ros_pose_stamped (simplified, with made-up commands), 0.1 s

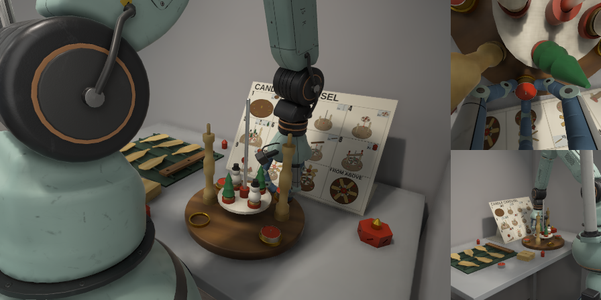R 394 -73 46, 5 4 -100, 72 69 6, 32, tips 0 -24 146, 21 12 146, -21 12 146. Base. Camera -165 -273 399, 77 50 -40, 55 -83 1
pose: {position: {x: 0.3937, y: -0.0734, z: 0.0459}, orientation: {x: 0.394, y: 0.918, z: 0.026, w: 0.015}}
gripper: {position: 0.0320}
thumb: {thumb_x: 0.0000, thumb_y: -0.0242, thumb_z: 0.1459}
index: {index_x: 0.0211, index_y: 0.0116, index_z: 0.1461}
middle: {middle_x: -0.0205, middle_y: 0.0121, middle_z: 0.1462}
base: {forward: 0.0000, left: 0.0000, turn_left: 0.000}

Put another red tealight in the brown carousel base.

pose: {position: {x: 0.3937, y: -0.0734, z: 0.0419}, orientation: {x: 0.394, y: 0.918, z: 0.026, w: 0.015}}
gripper: {position: 0.0174}
thumb: {thumb_x: 0.0000, thumb_y: -0.0169, thumb_z: 0.1434}
index: {index_x: 0.0107, index_y: 0.0065, index_z: 0.1416}
middle: {middle_x: -0.0095, middle_y: 0.0061, middle_z: 0.1416}
base: {forward: 0.0000, left: 0.0002, turn_left: 0.000}
